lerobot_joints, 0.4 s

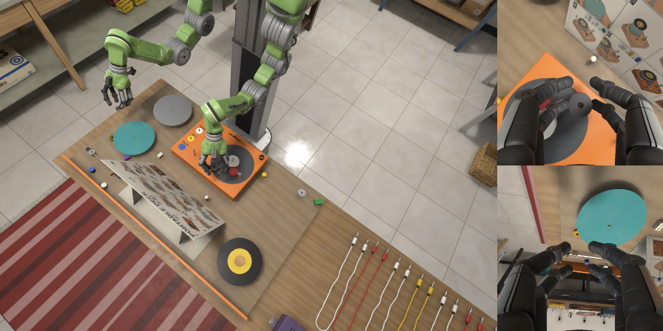R joints 0 6 47 82 125 142 25, 604 -199 186, 42 0 -91, -16 99 -7, 23, tips 18 -20 147, 18 19 147, -18 19 147, -18 -19 147. L joints 3 -9 61 75 116 133 -109, 560 287 149, 33 28 -90, 64 -77 0, 21, tips 18 20 146, 18 -17 145, -18 -21 146, -18 23 146. Torso joints 738. Base. Camera 876 588 1114, -39 -20 -90, -61 78 10
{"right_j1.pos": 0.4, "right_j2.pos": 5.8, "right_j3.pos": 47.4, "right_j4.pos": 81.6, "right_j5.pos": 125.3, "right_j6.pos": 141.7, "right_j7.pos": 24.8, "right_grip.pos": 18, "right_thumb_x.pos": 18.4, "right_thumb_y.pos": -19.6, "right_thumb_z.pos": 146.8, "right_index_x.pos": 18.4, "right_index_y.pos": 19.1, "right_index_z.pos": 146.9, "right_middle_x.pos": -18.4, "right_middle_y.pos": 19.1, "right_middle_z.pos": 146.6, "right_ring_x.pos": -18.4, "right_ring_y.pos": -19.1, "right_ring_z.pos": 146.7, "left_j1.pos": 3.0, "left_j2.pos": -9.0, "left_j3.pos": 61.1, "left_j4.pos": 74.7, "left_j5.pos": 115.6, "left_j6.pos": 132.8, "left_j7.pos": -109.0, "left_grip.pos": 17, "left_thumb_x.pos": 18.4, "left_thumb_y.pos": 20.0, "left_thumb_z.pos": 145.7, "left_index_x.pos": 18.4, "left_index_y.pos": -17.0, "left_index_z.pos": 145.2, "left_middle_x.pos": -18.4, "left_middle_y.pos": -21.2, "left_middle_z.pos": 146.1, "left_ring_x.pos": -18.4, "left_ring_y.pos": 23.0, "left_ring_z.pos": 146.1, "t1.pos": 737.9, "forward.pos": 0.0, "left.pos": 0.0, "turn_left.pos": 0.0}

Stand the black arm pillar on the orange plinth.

{"right_j1.pos": 0.2, "right_j2.pos": 5.8, "right_j3.pos": 47.5, "right_j4.pos": 81.6, "right_j5.pos": 125.2, "right_j6.pos": 141.6, "right_j7.pos": 24.9, "right_grip.pos": 18, "right_thumb_x.pos": 18.4, "right_thumb_y.pos": -19.7, "right_thumb_z.pos": 146.8, "right_index_x.pos": 18.4, "right_index_y.pos": 19.2, "right_index_z.pos": 146.8, "right_middle_x.pos": -18.4, "right_middle_y.pos": 19.2, "right_middle_z.pos": 146.6, "right_ring_x.pos": -18.4, "right_ring_y.pos": -19.4, "right_ring_z.pos": 146.8, "left_j1.pos": -10.8, "left_j2.pos": -10.5, "left_j3.pos": 67.1, "left_j4.pos": 71.4, "left_j5.pos": 104.0, "left_j6.pos": 142.1, "left_j7.pos": -105.1, "left_grip.pos": 0, "left_thumb_x.pos": 18.4, "left_thumb_y.pos": 5.8, "left_thumb_z.pos": 140.5, "left_index_x.pos": 18.4, "left_index_y.pos": 1.6, "left_index_z.pos": 137.6, "left_middle_x.pos": -18.4, "left_middle_y.pos": 4.8, "left_middle_z.pos": 135.1, "left_ring_x.pos": -18.4, "left_ring_y.pos": -4.0, "left_ring_z.pos": 135.1, "t1.pos": 737.9, "forward.pos": 0.0, "left.pos": 0.1, "turn_left.pos": 0.0}
